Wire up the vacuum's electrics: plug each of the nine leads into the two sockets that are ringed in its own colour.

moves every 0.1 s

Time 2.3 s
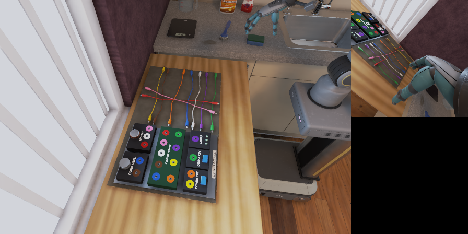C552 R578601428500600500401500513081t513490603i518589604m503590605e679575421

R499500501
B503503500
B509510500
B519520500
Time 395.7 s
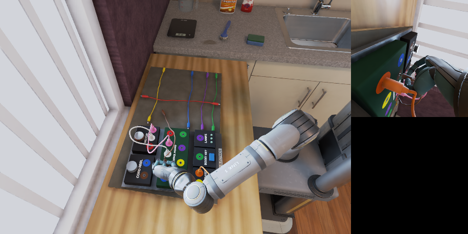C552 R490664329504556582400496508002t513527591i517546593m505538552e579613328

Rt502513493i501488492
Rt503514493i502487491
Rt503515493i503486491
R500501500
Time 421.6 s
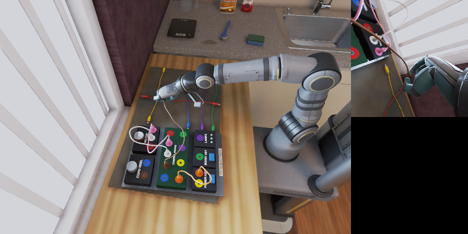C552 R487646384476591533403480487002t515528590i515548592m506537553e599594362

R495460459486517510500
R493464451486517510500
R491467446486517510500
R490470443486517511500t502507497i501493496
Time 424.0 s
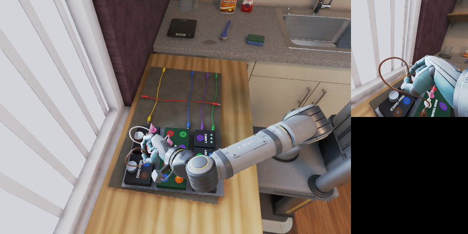C552 R475636321430571505485479597002t516528590i515548592m505538552e585609329

R492543488487517510500
R493550493487516510500
R494551498488515509500
R495547501489513508500
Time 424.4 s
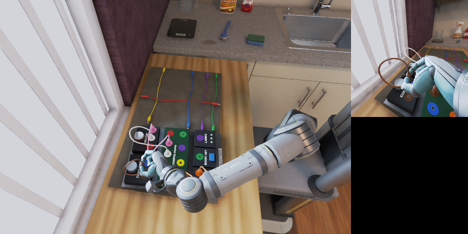C552 R473649318424565508503491600002t516528590i515548592m505538552e580618323

R496537501491510506500
R497526501494507504500
R498514501496504502500
R499507502
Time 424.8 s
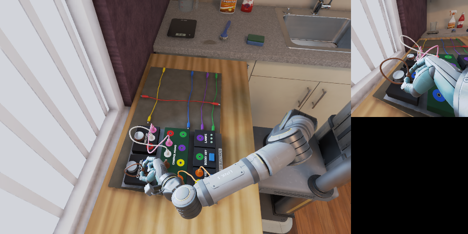C552 R471660318421561510513500599002t516528590i515548592m505538552e577623321

hold
hold
R500499501
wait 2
R500502501501500499500
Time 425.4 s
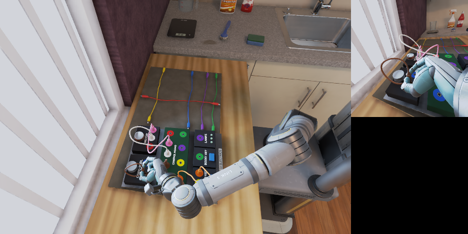C552 R471660319421561510513500599002t516528590i515548592m505538552e577623321

R500506501502500498500
R499509501503500497500
R499510501503500497500
R499508501
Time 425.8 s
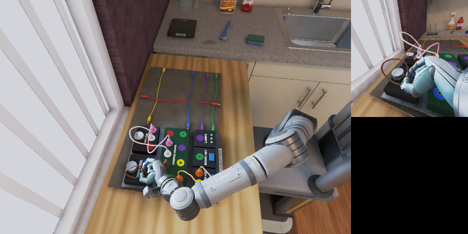C552 R471663319423563512513496599002t516528590i515548592m505538552e576625320

R500506501
R500504500
R500503500
R500503500
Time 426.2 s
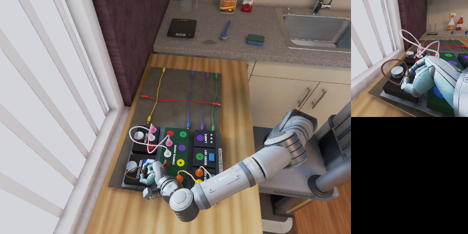C552 R471664319423563513513496599002t516528590i516548592m505538552e575626320

R500503500
hold
Rt500506498i501493497
Rt500508497i501492496
